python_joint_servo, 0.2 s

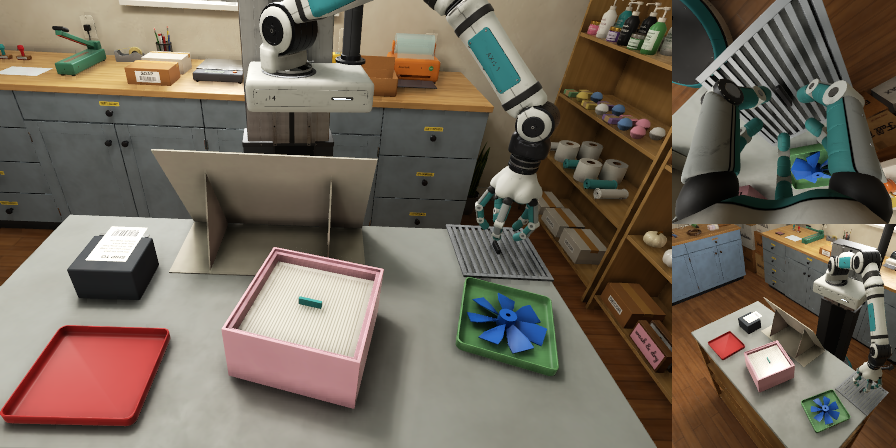R joints -48 56 77 0 46 55, 488 475 73, 0 0 -100, 99 -12 0, 59, tips 0 -38 147, 36 -11 147, 22 30 146, -22 30 147, -35 -11 147. Torso joints 804. Base. Camera 1216 -32 599, -82 13 -56, 13 99 5
arm.servo_j([-0.836, 0.978, 1.351, 0.000, 0.807, 0.958])
arm.gripper.move(0.059)
arm.move_thumb(0.000, -0.038, 0.147)
arm.move_index(0.036, -0.011, 0.147)
arm.move_middle(0.022, 0.030, 0.146)
arm.move_ring(-0.022, 0.030, 0.147)
arm.move_little(-0.035, -0.011, 0.147)
torso.move(0.804)
base.move(0.000, 0.000, 0.000)

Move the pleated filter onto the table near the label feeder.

arm.servo_j([-0.809, 0.900, 1.362, 0.001, 0.875, 0.875])
arm.gripper.move(0.060)
arm.move_little(-0.036, -0.011, 0.147)
